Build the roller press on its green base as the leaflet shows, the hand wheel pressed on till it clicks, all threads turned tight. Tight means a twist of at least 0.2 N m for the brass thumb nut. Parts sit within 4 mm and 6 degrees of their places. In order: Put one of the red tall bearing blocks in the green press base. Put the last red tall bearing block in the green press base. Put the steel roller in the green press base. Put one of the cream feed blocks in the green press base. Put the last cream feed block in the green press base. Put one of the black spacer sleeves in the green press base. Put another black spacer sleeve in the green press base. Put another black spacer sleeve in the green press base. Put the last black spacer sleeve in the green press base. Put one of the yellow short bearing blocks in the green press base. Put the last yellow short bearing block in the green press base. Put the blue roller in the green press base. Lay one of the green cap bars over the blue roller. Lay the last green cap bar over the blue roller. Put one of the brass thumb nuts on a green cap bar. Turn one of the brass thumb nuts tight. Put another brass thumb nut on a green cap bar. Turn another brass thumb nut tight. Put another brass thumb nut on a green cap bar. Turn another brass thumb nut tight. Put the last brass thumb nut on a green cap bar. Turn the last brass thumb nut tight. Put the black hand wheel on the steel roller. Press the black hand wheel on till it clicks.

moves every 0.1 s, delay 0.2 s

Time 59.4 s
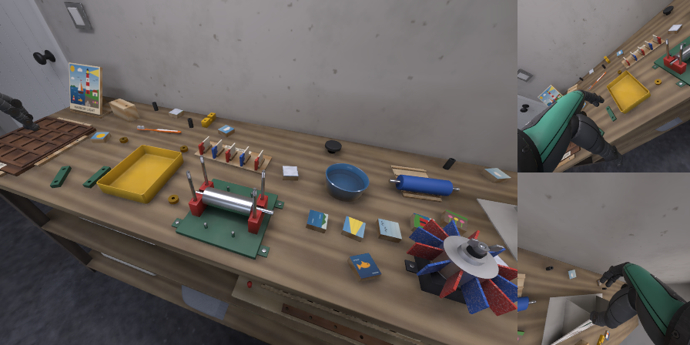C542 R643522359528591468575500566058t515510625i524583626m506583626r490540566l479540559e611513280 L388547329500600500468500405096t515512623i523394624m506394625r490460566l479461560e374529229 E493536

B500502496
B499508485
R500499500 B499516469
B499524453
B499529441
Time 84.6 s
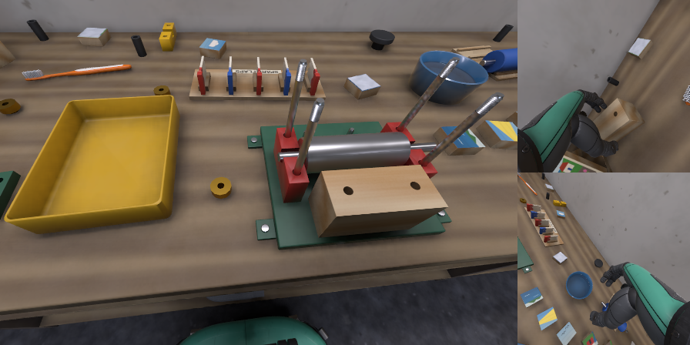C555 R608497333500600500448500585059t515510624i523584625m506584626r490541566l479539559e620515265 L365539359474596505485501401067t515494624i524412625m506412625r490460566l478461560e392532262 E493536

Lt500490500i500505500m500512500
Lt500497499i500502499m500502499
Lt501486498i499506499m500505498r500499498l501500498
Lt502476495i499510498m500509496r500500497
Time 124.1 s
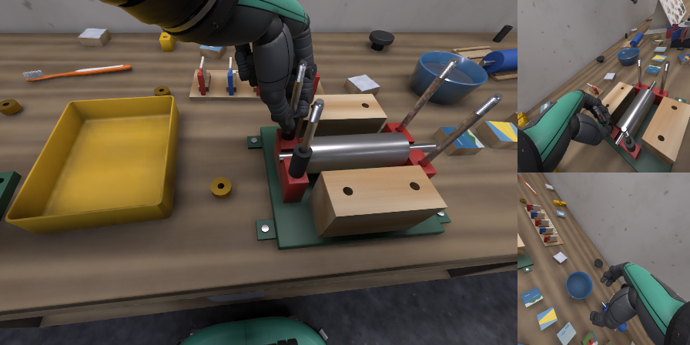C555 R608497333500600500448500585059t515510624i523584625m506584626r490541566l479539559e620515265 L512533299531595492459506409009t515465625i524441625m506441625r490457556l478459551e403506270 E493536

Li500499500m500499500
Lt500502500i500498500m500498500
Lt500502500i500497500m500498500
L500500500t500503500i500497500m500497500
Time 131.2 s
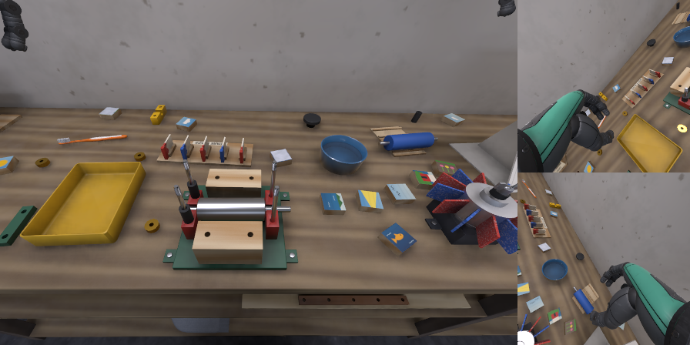C546 R606507349500600500448500585059t515510624i523584625m506584626r490541566l479539559e611524281 L419515327500600500469500405028t515474624i524432625m506431626r490460566l479461560e383529255 E493536

B497469510
B498477507
B498486504
B499494502
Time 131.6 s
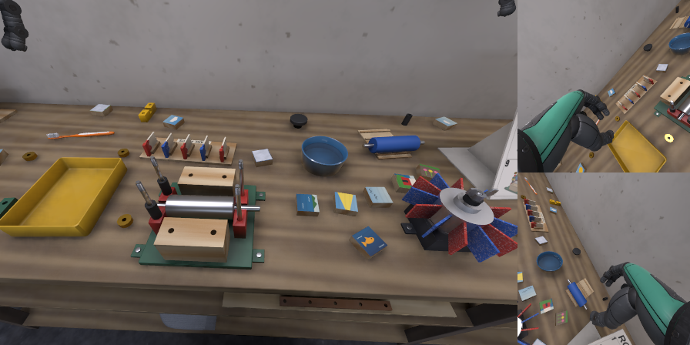C546 R606507349500600500448500585059t515510624i523584625m506584626r490541566l479539559e610524281 L419515327500600500469500405028t515474624i524432625m506431626r490460566l479461560e382529255 E493536

B498495502
B497488504
B494479507
B492471509
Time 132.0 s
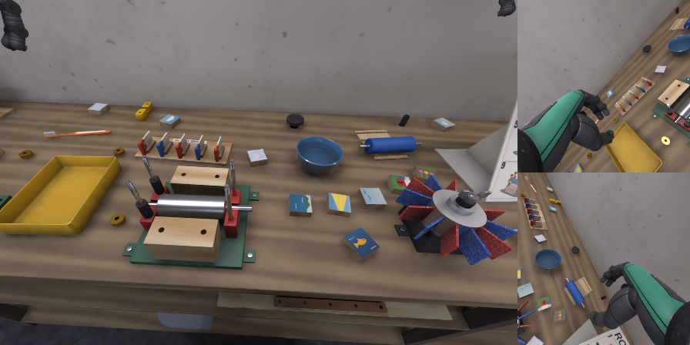C546 R606506349500600500448500585059t515510624i523584625m506584626r490541566l479539559e611524281 L419515327500600500469500405028t515474624i524432625m506431626r490460566l479461560e383529255 E493536

B490464511
B489458513
B487453515
B486450516
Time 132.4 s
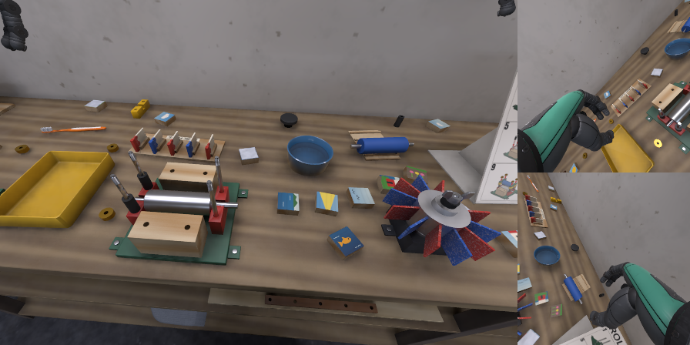C546 R606506349500600500448500585059t515510624i523584625m506584626r490541566l479539559e611524281 L419515327500600500469500405028t515474624i524432625m506431626r490460566l479461560e383529255 E493536

B486448516
B486447516
B485447516
B486449516
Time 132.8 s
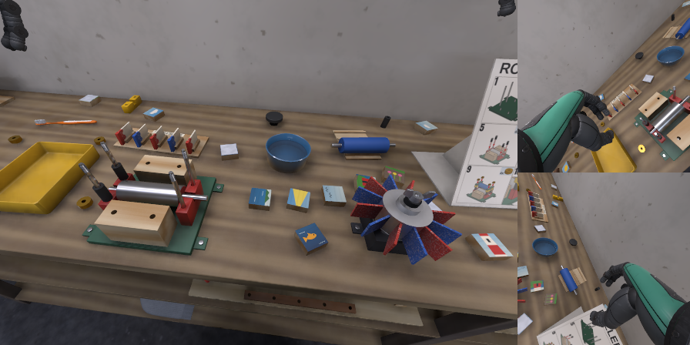C546 R606506349500600500448500585059t515510624i523584625m506584626r490541566l479539559e611524281 L419515327500600500469500405028t515474624i524432625m506431626r490460566l479461560e383529255 E493536

B487452516
B488456514
B489461512
B491467510
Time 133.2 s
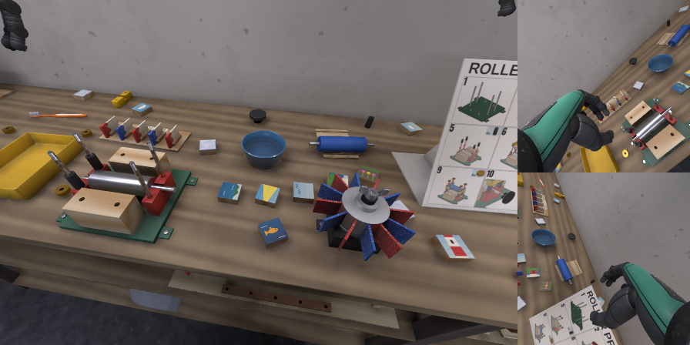C546 R606506349500600500448500585059t515510624i523584625m506584626r490541566l479539559e611524281 L419515327500600500469500405028t515474624i524432625m506431626r490460566l479461560e383529255 E493536

B493475508
B495483506
B498491503
B499495502
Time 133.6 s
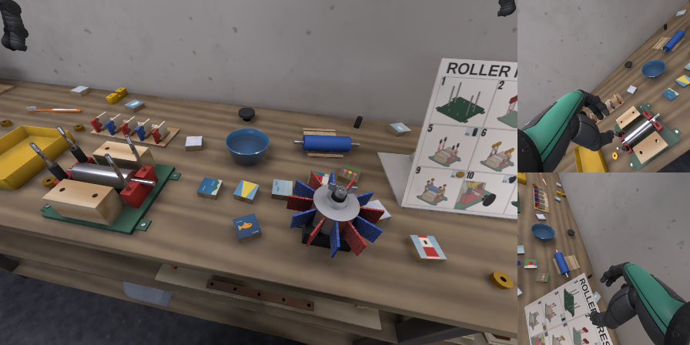C546 R606507349500600500448500585059t515510624i523584625m506584626r490541566l479539559e610524281 L419515327500600500469500405028t515474624i524432625m506431626r490460566l479461560e382529255 E493536

B497493502
B493486504
B490478507
B487471509
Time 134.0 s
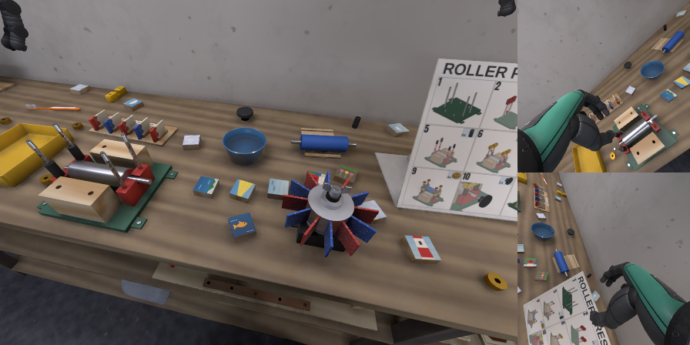C546 R606506349501600500448501585059t515510624i523584625m506584626r490541566l479539559e612524281 L419515327500600500469500405028t515474624i524432625m506431626r490460566l479461560e384529255 E493536

B484465511
B482460513
B480456515
B479453516
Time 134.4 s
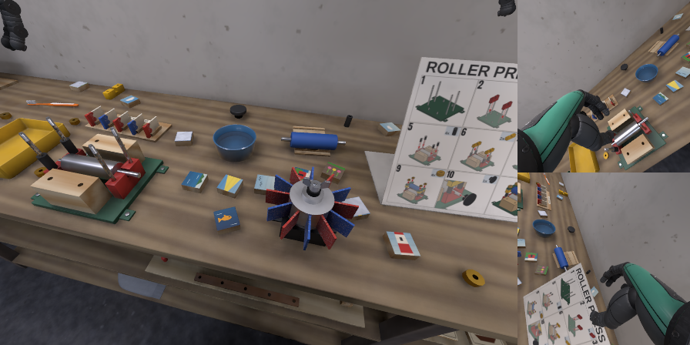C546 R606506349500600500448500585059t515510624i523584625m506584626r490541566l479539559e611524281 L419515327500600500469500405028t515474624i524432625m506431626r490460566l479461560e383529255 E493536

B478451516
B478451516
B478451516
B479453516
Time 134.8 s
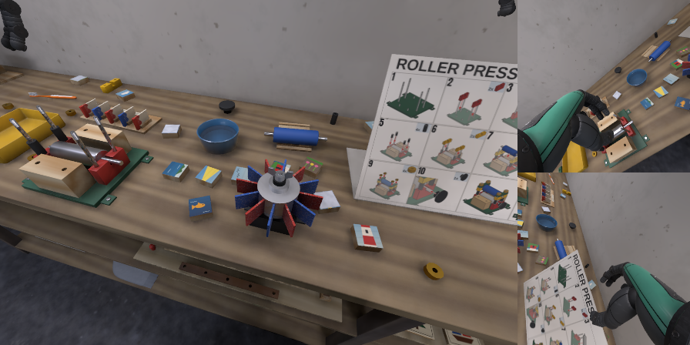C546 R606506349500600500448500585059t515510624i523584625m506584626r490541566l479539559e611524281 L419515327500600500469500405028t515474624i524432625m506431626r490460566l479461560e383529255 E493536

B480455515
B482460513
B484465511
B487471509
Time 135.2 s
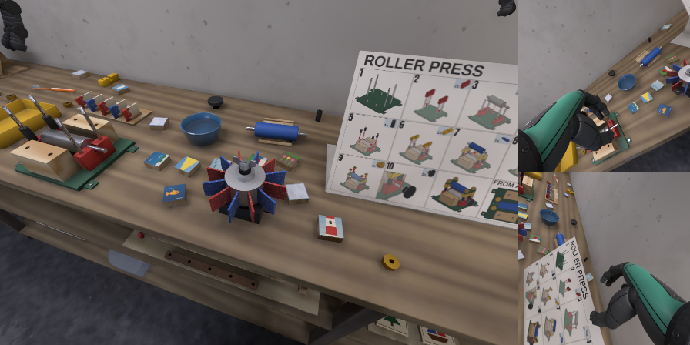C546 R606506349500600500448500585059t515510624i523584625m506584626r490541566l479539559e611524281 L419515327500600500469500405028t515474624i524432625m506431626r490460566l479461560e383529255 E493536

B490477508
B493484506
B496492503
B498496501
